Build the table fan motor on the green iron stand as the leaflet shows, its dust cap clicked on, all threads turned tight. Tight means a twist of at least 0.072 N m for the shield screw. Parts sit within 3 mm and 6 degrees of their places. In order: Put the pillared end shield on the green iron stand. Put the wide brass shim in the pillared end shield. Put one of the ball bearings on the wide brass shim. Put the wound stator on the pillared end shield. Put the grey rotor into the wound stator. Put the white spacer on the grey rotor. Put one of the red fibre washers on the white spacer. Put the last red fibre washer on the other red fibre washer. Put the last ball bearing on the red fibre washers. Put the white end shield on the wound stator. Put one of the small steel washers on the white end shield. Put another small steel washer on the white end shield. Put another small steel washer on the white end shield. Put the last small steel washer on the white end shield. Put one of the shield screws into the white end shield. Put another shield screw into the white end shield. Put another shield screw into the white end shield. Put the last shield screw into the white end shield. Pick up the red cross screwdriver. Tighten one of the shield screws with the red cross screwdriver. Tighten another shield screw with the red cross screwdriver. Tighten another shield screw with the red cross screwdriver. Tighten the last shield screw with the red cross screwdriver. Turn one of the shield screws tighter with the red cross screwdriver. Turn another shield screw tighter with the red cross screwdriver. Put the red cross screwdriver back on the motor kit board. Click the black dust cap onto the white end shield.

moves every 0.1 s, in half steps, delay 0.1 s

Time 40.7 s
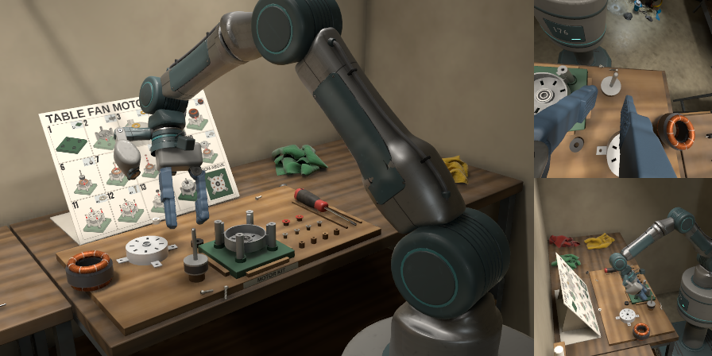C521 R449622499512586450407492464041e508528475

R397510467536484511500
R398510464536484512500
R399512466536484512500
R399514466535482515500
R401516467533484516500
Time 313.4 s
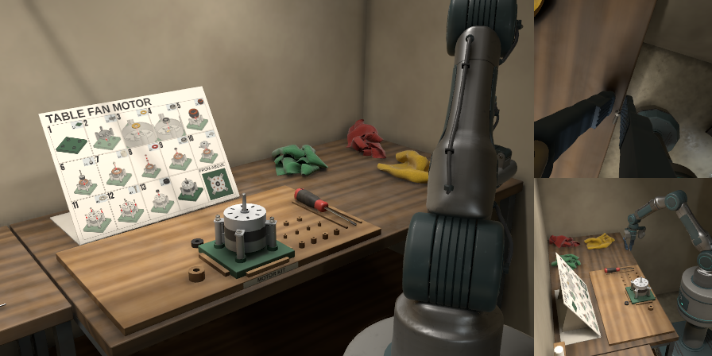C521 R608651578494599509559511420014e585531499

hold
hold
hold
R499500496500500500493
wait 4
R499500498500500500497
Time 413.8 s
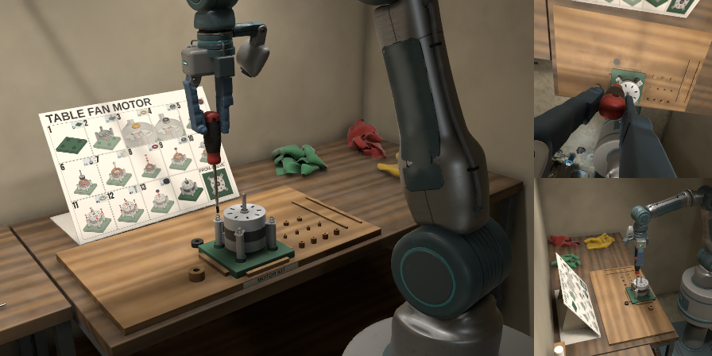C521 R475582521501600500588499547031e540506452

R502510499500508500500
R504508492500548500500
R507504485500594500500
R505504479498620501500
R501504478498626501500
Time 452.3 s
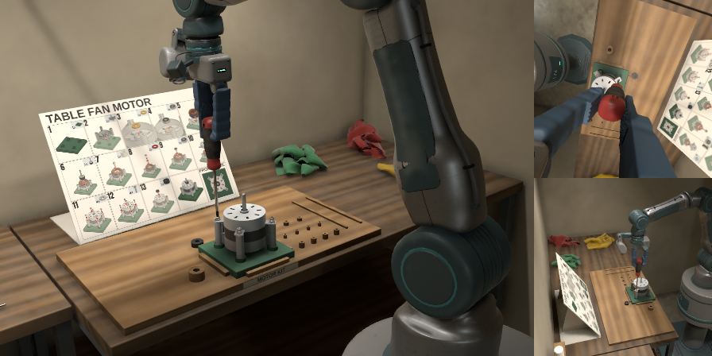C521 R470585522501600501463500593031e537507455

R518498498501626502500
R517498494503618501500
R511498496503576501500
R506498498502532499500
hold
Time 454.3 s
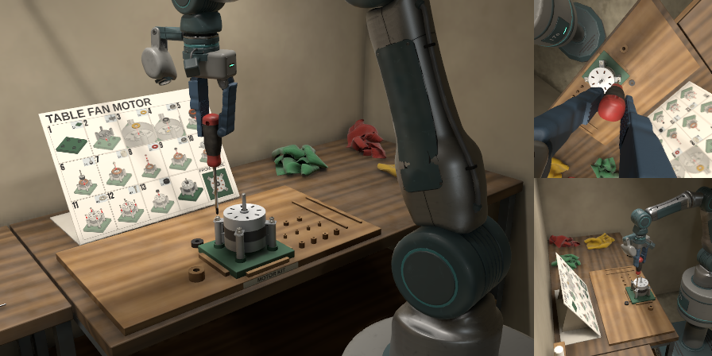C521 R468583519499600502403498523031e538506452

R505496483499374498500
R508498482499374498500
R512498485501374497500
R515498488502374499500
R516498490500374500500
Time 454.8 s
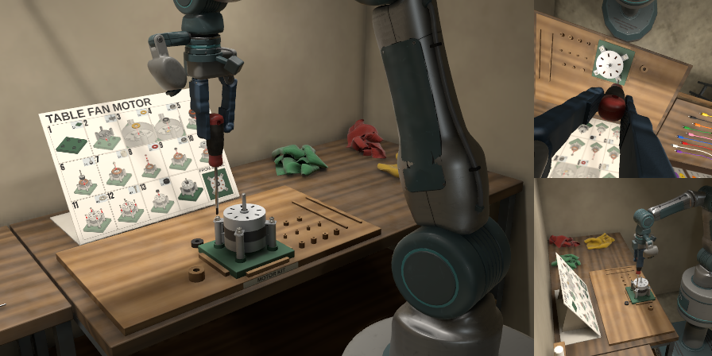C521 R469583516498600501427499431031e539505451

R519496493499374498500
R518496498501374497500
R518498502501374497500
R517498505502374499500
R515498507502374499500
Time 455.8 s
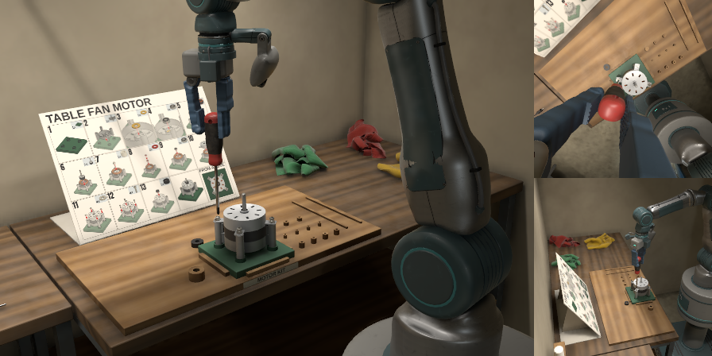C521 R475583518501600499600499493031e541505451

R500496511502402499500
R499496504500448500500
R501496502501484502500
R502498499
hold
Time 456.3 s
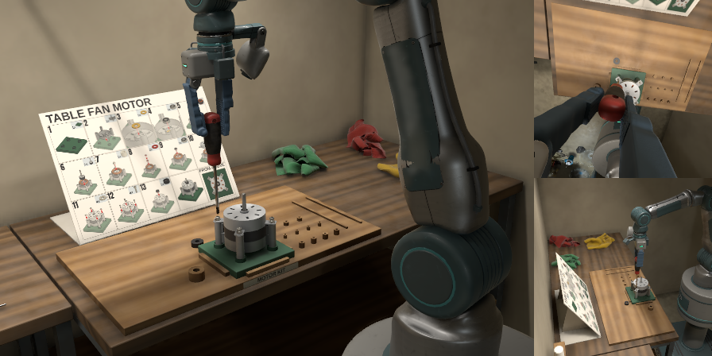C521 R475583521501600500588499547031e540506452

hold
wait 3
R503498497498500501500
R503498497497500499500
R503500497
R501502497
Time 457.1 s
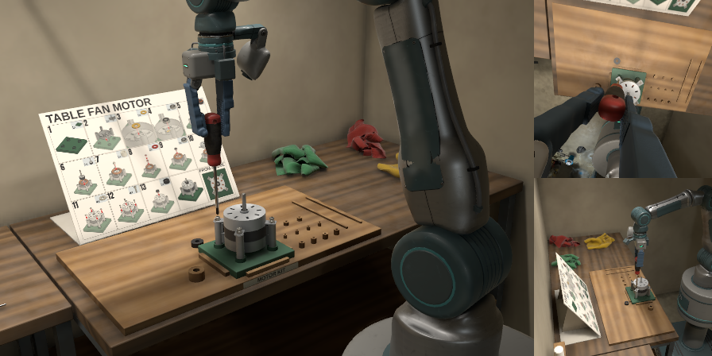C521 R475583520501600499588499547031e540506452

R502506499
R501510497500508500500
R504508492500548500500
R505504485500592500500
R504504482500620500500
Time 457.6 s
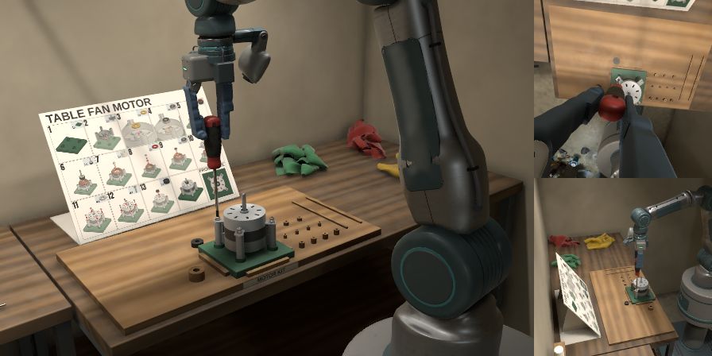C521 R475585520501600499593499536031e540506452

R500504483497626499500
R496504484497628499500
R494504483497628499500
R490504484497626499500
R489504487498626501500
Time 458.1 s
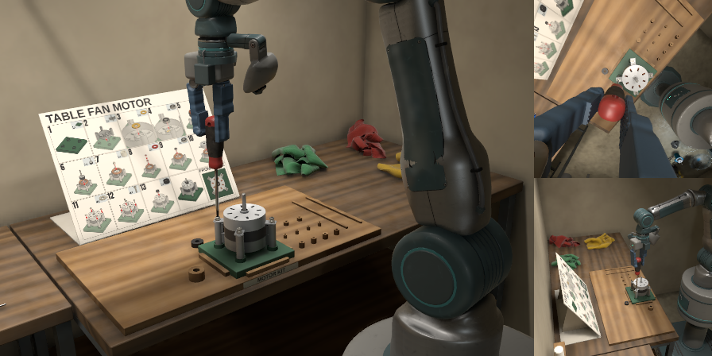C521 R474585516499600499569500428031e541505450

R487502492498626501500
R485502495498628501500
R485502499496628501500
R486504503498628501500
R489502506498626501500
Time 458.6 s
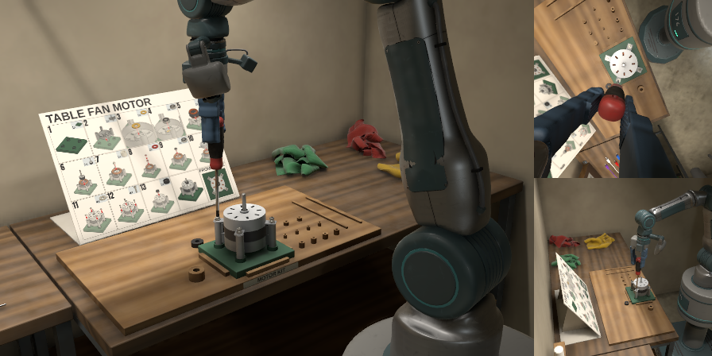C521 R471585515498600500477500403031e540505450

R490500508498626501500
R493500511498626501500
R496500512498626501500
R500500513500626500500
R503500514500628500500
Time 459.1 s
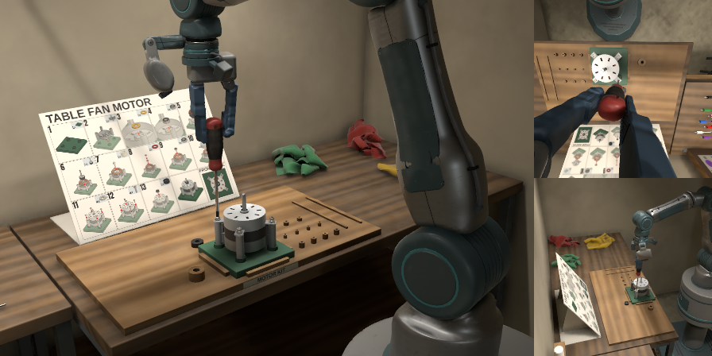C521 R468585517499600501403499476031e538506452

R507500514500628500500
R509500514500626500500
R515500512500626500500
R516500509500626500500
R519500506500626500500
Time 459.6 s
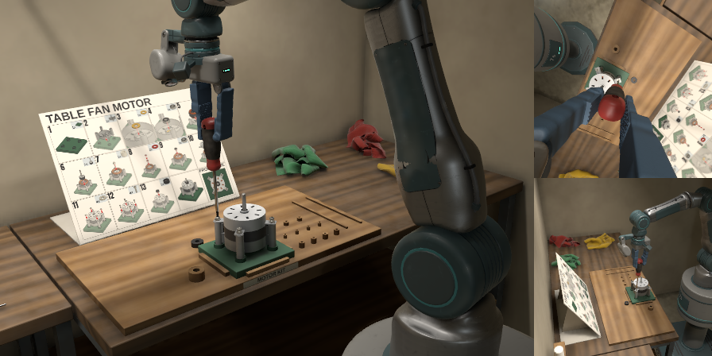C521 R469585521500600501443499582031e537507454

R518500502499626498500
R518500498499626498500
R517500494499618498500
R513500495499578498500
hold
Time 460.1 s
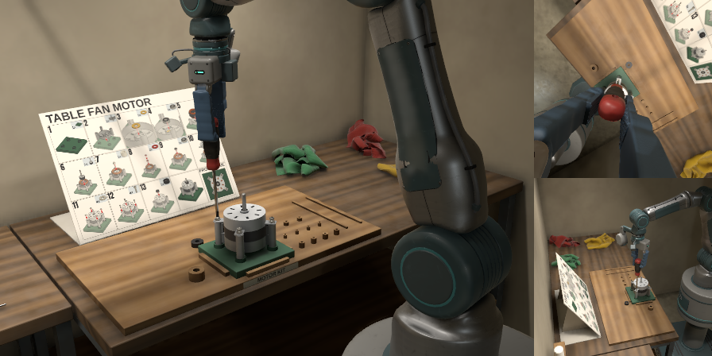C521 R473585522501600500536499593031e538506454

hold
R503500497499500498500
hold
hold
R504492499
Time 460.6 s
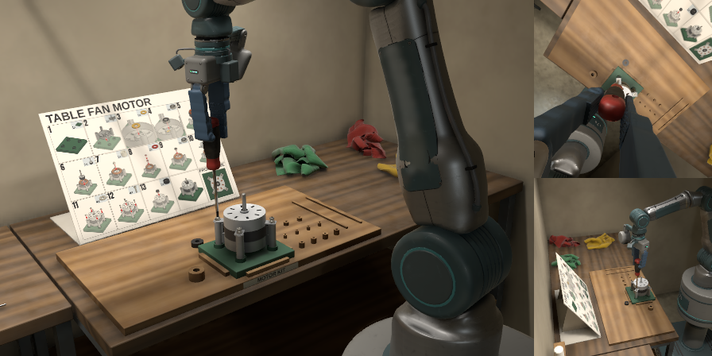C521 R473585522501600500550499587031e539506454

R502484499499490498500
R496482499499450498500
R489488500500406500500
R485494499500380500500
R483496495501374502500
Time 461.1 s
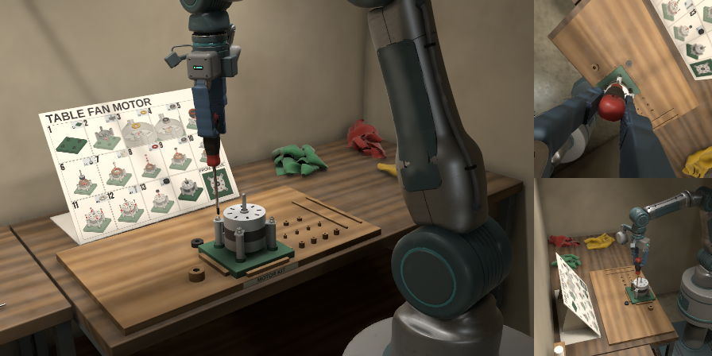C521 R472583522502600500520500598031e538507454

R487498492501374502500
R490498489501374502500
R491496486500376500500
R492496484500374500500
R496496482500374500500
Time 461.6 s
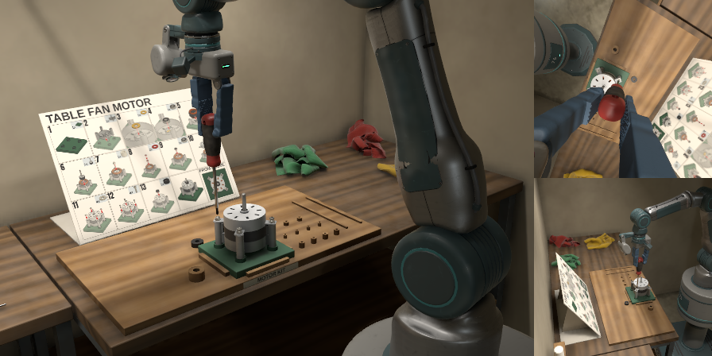C521 R469583520500600502422499562031e537507453

R502498482500374500500
R506496481500374500500
R508498482500374500500
R510498486500374500500
R513498489500376500500
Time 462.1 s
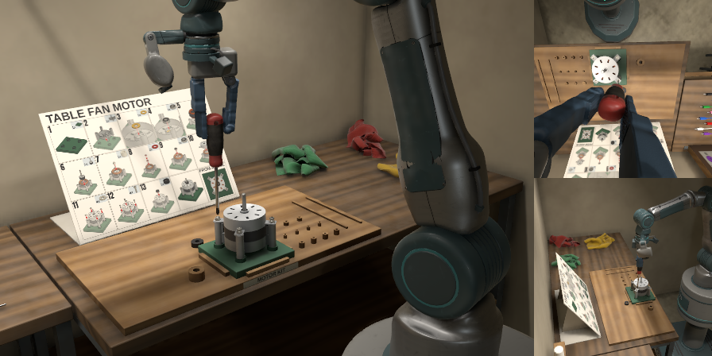C521 R469583516498600501409499458031e539506451

R516496492499374498500
R519496493499374498500
R518498498500374500500
R519498500500374500500
R518496504502374499500
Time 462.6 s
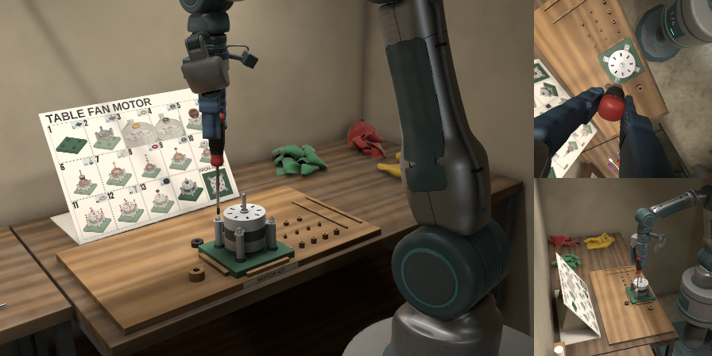C521 R472583514498600498507498400031e541505449

R515496507502374499500
R514498510500374500500
R511498513500374500500
R507498514502374499500
R504496516502374499500
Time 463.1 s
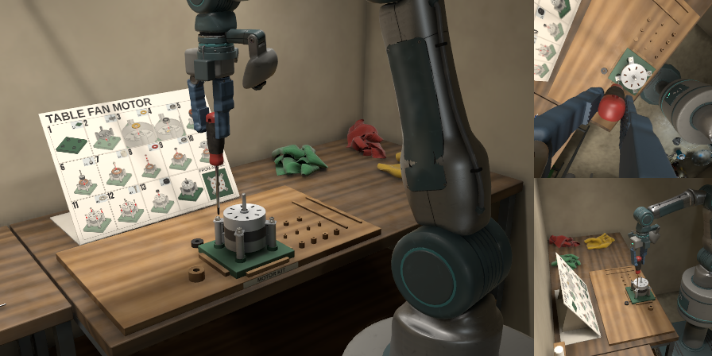C521 R475583516500600497587499451031e541505450

R499498515502374499500
R497498514501382502500
R498498507501422502500
R501496502
hold
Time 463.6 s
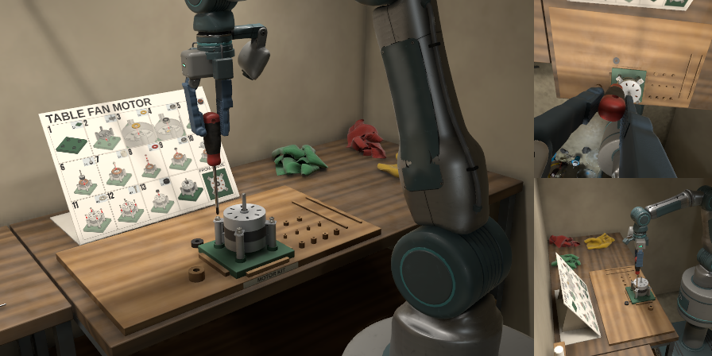C521 R475583520501600499589499545031e540506453

R501496497500500500500
hold
hold
R502498499
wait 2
R502500499
R503502501
R503504501
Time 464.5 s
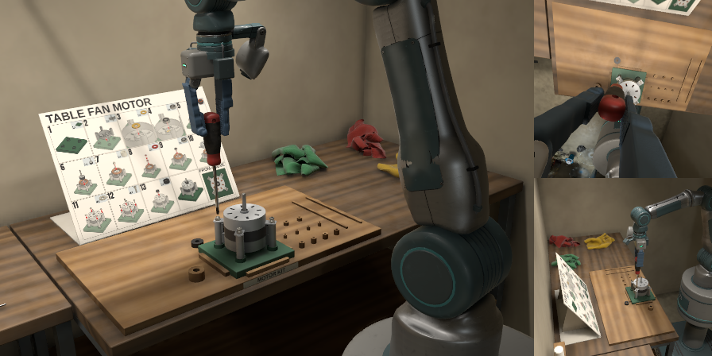C521 R475583520502600499588499547031e540506453

R502504499
R501506497
R503510497501506502500
R504508492501548502500
R505504485500594500500
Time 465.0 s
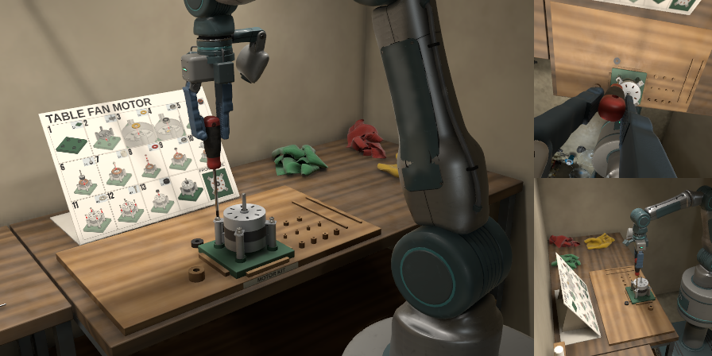C521 R475585520501600499589499546031e540506453

R502504482497622499500
R500504481498626501500
R496504482498626501500
R491504482498628501500
R488504485498628501500
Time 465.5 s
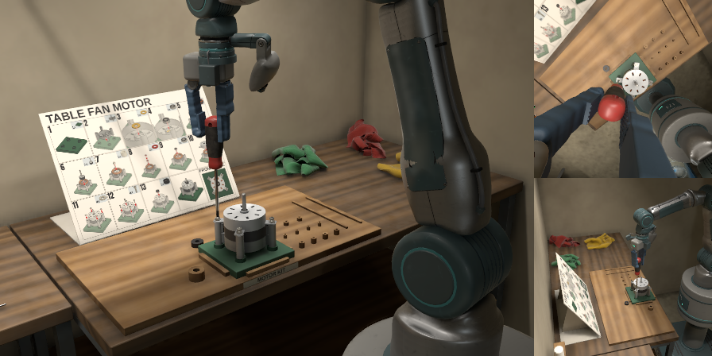C521 R475585517500600499589500454031e541505450

R487504488499628503500
R487504492497626503500
R485504495497620503500
R490504497499578503500
R497504497499532503500
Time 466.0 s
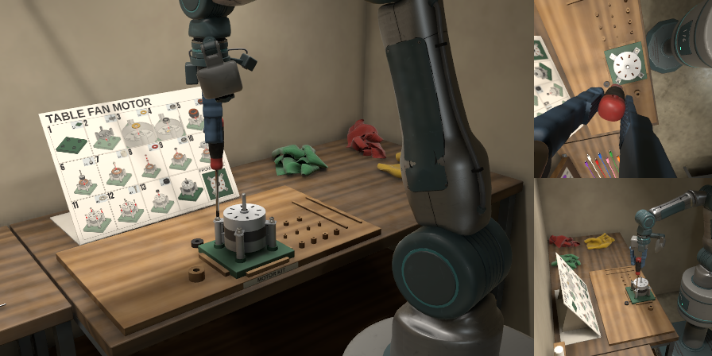C521 R472585515499600500501500400031e540505450

R499504498499506503500
hold
hold
R496504499499548503500
R490504501499598503500
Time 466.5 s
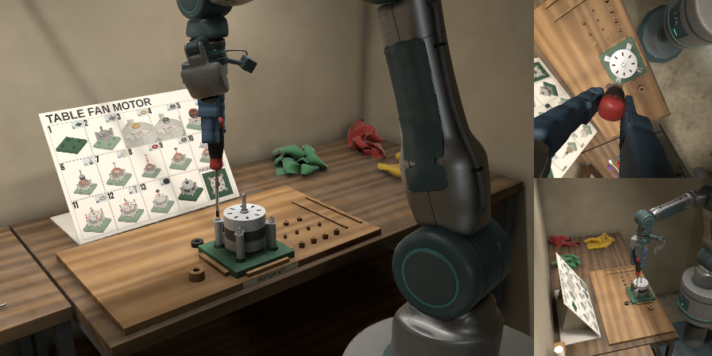C521 R471585515499600500486500401031e540505450

R487504505499626503500
R488504508499626503500
R491504512499626503500
R494504513499628503500
R499502515501628502500
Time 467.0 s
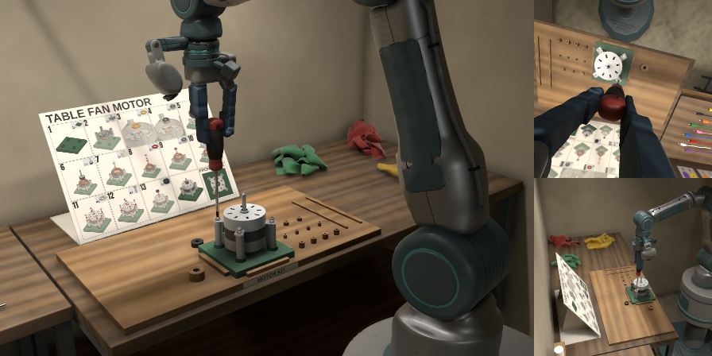C521 R468585517499600501410500456031e538506452

R501502515501620502500
R503502509501578502500
R503502503501532502500
hold
hold
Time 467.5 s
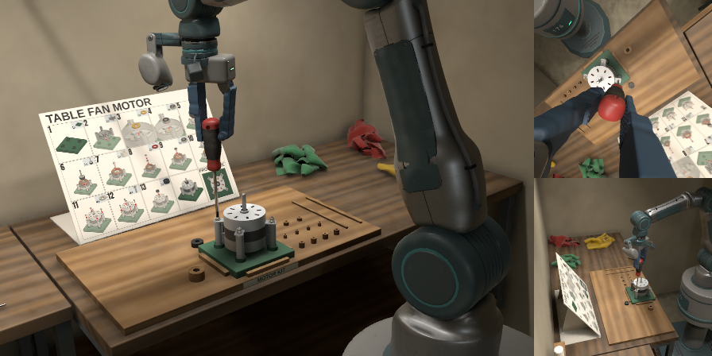C521 R468585520500600501405500532031e536507454

R499502498501500502500
R503502501501526502500
R506502506501574502500
R510502511501610502500
R512502510501624502500
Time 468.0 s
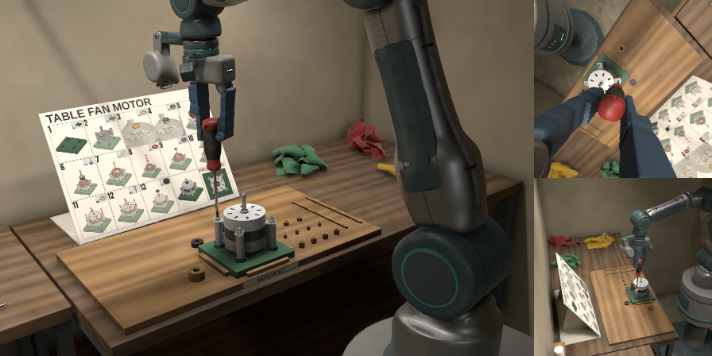C521 R469585521500600502420499561031e536507454

R515502507501626502500
R517502505501626502500
R517502500500626500500
R518502496500626500500
R515502495500600500500
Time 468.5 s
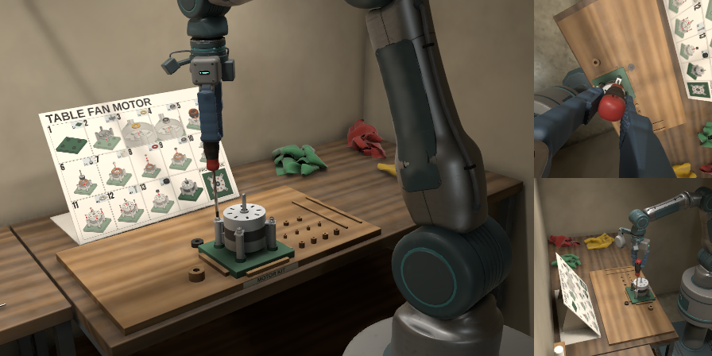C521 R472585522501600501517499599031e537507455

R509502495500554500500
hold
hold
hold
R504494499
R502488499500492500500
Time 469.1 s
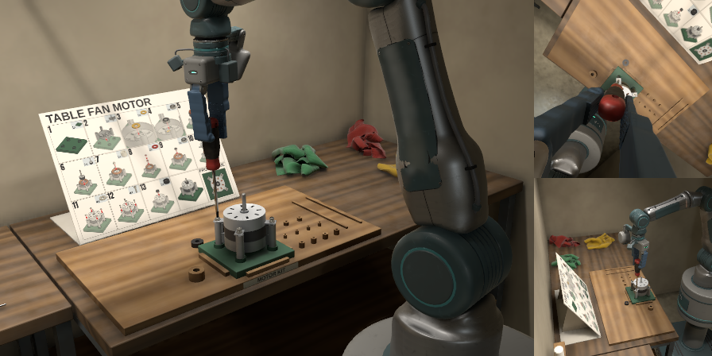C521 R473585522501600500549499587031e538506454

R496482499500452500500
R487480498500406500500
R483486495500378500500
R483492493502374499500
R486498486502374499500
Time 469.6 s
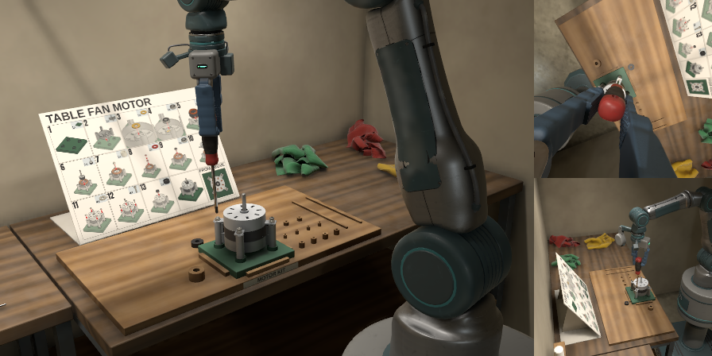C521 R471582522501600501497499600031e537507454

R486498479500374500500
R490496472498374501500
R492496467500374500500
R499496462501374502500
R502498459500374500500
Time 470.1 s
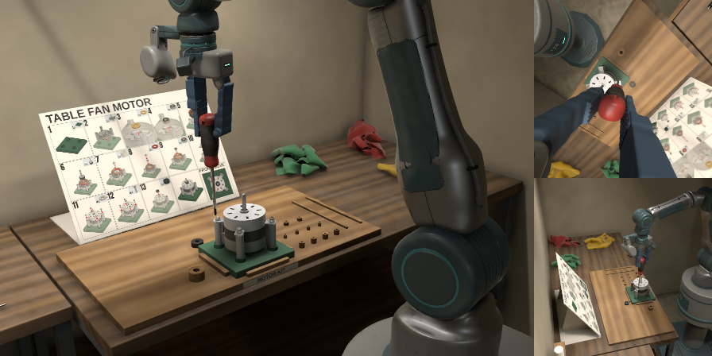C521 R467582517500600502410499543031e538506451

R509498459500374500500
R515498459499374498500
R524496460500374500500
R529496462500374500500
R535498468500374500500
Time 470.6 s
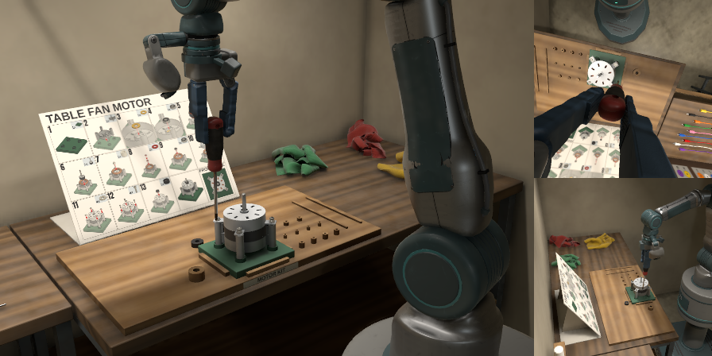C521 R470582505497600501428499430031e545503444

R537498474501374497500
R540498481501374497500
R542496487501374497500
R541498496500374500500
R539498501502374499500
